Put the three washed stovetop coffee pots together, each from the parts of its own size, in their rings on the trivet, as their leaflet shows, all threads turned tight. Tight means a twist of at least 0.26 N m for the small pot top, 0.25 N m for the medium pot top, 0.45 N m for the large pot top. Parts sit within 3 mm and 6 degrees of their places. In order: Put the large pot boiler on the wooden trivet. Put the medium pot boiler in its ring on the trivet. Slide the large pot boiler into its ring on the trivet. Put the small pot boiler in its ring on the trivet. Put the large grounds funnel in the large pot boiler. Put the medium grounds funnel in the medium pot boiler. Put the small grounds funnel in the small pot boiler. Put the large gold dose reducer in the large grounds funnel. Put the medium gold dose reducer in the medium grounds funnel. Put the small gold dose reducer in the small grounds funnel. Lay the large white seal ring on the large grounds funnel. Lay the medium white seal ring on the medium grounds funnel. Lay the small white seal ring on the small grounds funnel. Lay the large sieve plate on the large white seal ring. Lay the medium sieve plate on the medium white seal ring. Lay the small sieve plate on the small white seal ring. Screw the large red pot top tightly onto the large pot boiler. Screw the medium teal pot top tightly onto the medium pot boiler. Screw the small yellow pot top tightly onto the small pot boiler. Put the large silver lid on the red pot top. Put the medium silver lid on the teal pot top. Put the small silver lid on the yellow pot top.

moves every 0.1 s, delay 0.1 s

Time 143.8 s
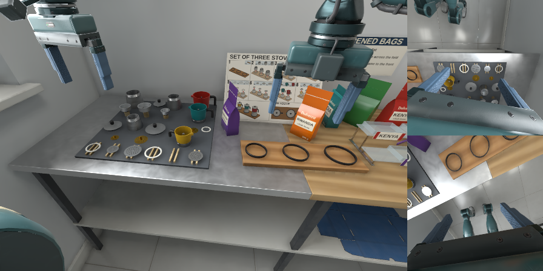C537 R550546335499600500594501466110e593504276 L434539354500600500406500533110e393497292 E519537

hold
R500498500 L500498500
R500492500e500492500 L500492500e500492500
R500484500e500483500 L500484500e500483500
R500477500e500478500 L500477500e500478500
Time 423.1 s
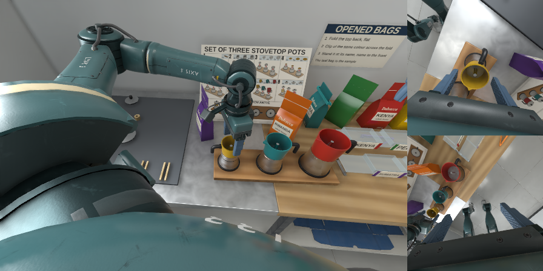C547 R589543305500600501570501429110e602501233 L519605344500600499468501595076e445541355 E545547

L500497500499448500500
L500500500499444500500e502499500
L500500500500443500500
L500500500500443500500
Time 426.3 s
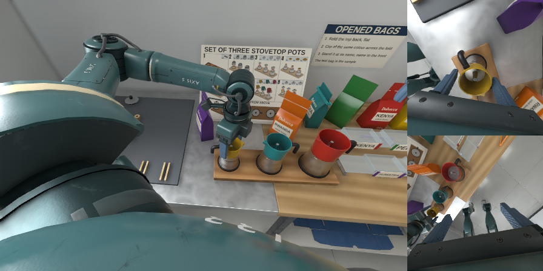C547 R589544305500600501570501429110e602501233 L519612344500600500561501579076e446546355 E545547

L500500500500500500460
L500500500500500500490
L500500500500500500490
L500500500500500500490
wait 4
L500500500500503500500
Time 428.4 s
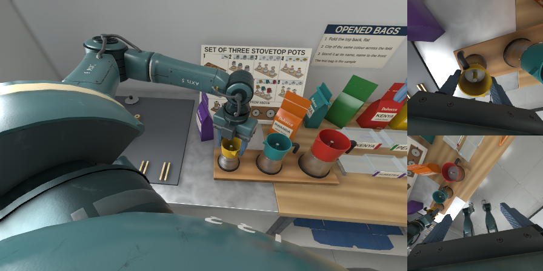C547 R589544305500600501570501429110e602501233 L519613344500600499579499439063e446546355 E545547

L499503500501549501500
L499503500501549500500
L499503501501548500500
L499503501502548500500
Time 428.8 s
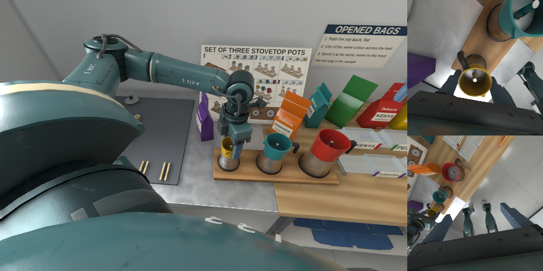C547 R589544305500600501570501429110e602501233 L519613344500600498511498401063e446546355 E545547

L499503501502549500500
L499503501502549500500
L500503501502549500500
L500503501502549500500
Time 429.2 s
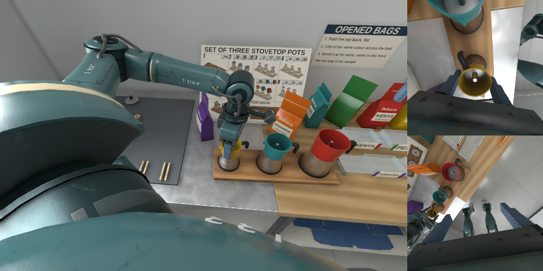C547 R589544305500600501570501429110e602501233 L519613344499600498443498418063e446546355 E545547

L500503502501549499500
L500503502501548499500
L500503501501548499500
L501503501502549499500
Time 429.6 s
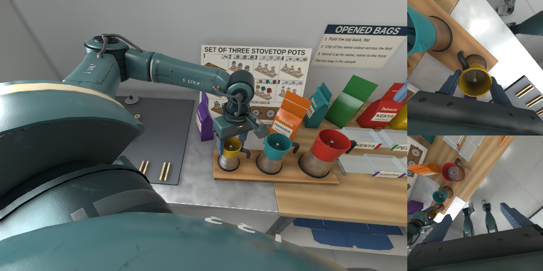C547 R589544305500600501570501429110e602501233 L519613344499600498406498466063e446546356 E545547

L501503501501549499500
L501503501501549498500
L500503500500548498500
L501503500500548499500
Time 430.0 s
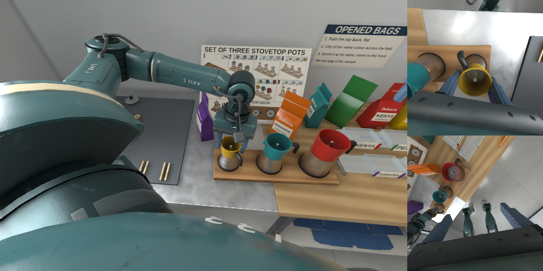C547 R589544305500600501570501429110e602501233 L519613345499600499407499536063e446546356 E545547

L501503500500549499500
L500503500500549499500
L500503499500543499500
L500503499500535500500
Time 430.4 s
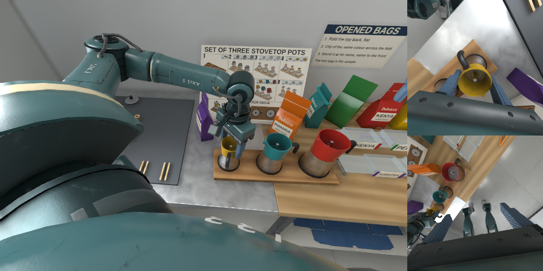C547 R589544305500600501570501429110e602501233 L519613345499600500453500588063e446546355 E545547

L500503500499523500500
L500503500499511500500
hold
hold
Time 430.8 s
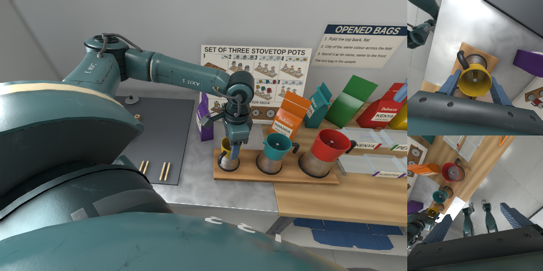C547 R589544305500600501570501429110e602501233 L519613345499600500487500599063e446546356 E545547

L500500500500500500513
L500498500500499499500
L500489500500496499500
L500480500499491500500
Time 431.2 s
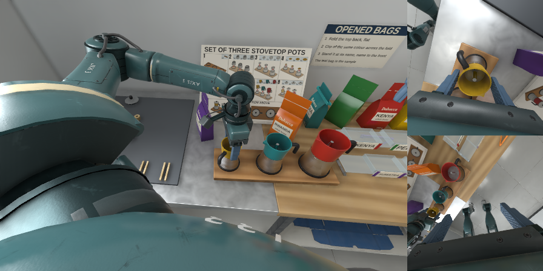C547 R589544305500600501570501429110e602501233 L519612344500600500486500599076e446545355 E545547

L500479499499484500500
L500484500500475500500
L500491500500461500500
L500496500499449500500
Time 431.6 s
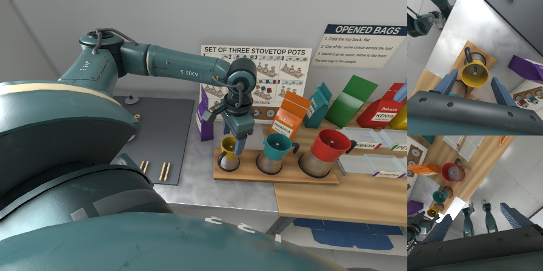C547 R589544305500600501570501429110e602501233 L519605344500600500464500593076e445543355 E545547

L500499500499444499500
L500500500499442499500e498498500
L500500500499442500500
L500500500499442500500
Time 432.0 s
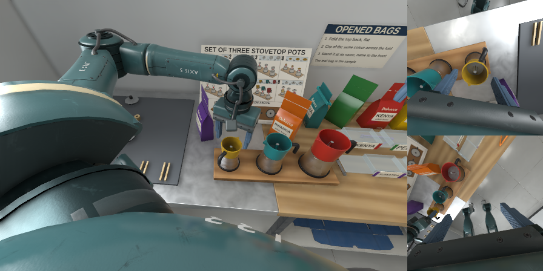C547 R589544305500600501570501429110e602501233 L519604344500600500404500529076e445543355 E545547

L500500500499441500500
L500500500499441499500
L500500500499442499500
L500501500499442500500e501500500
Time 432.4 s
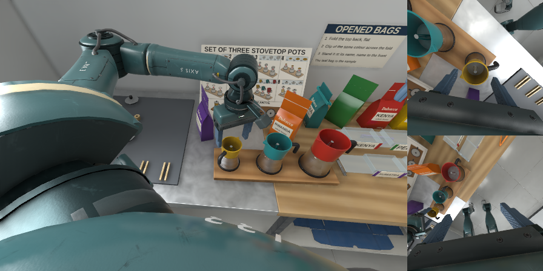C547 R589543305500600501570501429110e602501233 L519604345500600500411500455076e445544355 E545547

L500500500499442500500
L500500500499442499500
L500500500499442500500
L500500500499442500500e502500500
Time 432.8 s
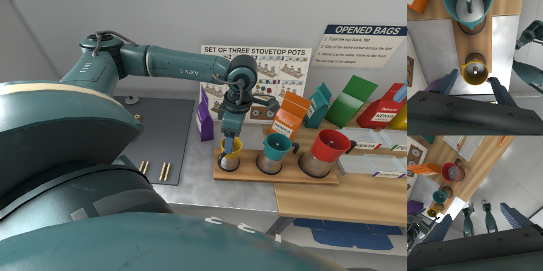C547 R589544305500600501570501429110e602501233 L519604344500600500475500403076e445545355 E545547

L500500500500442500500
L500500500500442500500
L500501499499441499500
L500501500499443499500e499498500
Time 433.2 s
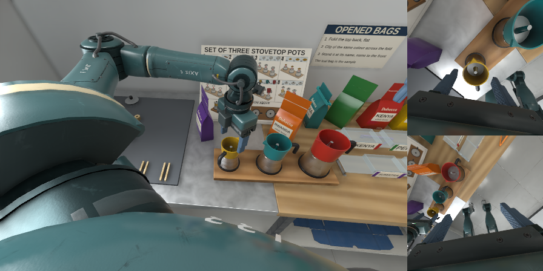C547 R589544305500600501570501429110e602501233 L519604345500600500557500418076e445546355 E545547

L500502500499453500500
L500504500499464500500
L500510500500475500500
L500515500500484500500
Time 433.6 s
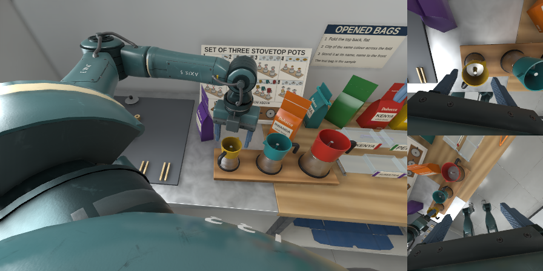C547 R589544305500600501570501429110e602501233 L519606344500600500598500479076e445546355 E545547

L500518500500493500500
L500516500
L500510500500500500500
L500505500500500500460
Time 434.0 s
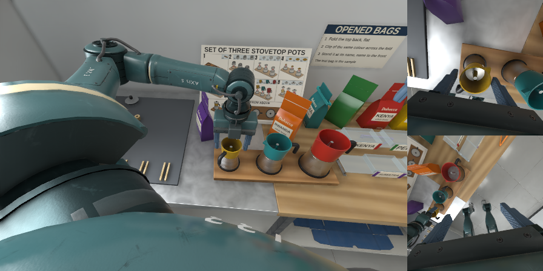C547 R589544305500600501570501429110e602501233 L519612344500600500599500489076e445548355 E545547

L500502500500500500460
L500501500500500500460
L500500500500500500460
L500500500500500500490
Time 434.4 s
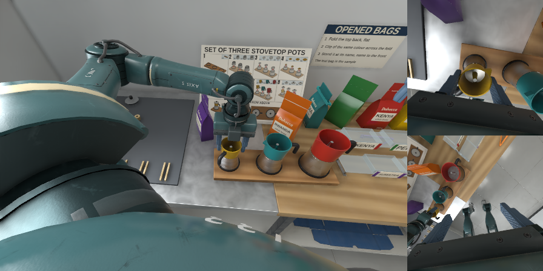C547 R589544305500600501570501429110e602501233 L519613344500600500599500489063e445549355 E545547

L500500500500500500490
L500500500500500500490
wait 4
L500502500500506500500
L500504500500516500500
L500507500500528500500
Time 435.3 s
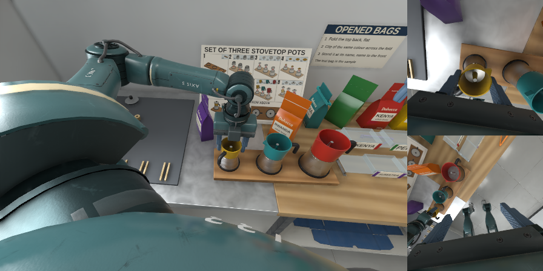C547 R589544305500600501570501429110e602501233 L519613344500600500599500486062e446549355 E545547

L499509501501539500500
L499510501501546500500
L499510500500548501500
L499511500500548501500
